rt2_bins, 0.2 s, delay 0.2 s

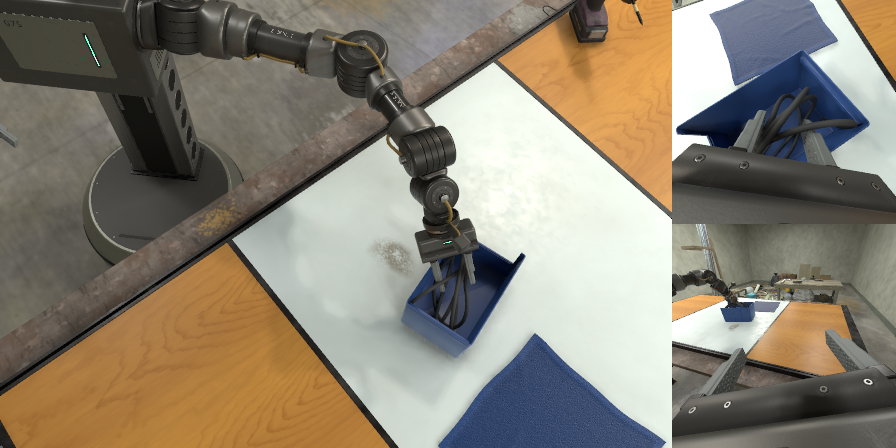R 442 -12 364, 46 87 -17, 88 -42 21, 110. L 490 866 166, 52 37 -77, 30 -92 -24, 50. Camera 954 630 1312, -44 -1 -90, -11 99 4

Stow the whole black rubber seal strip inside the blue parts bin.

0 128 128 128 128 128 128 0 130 135 132 129 121 143 139
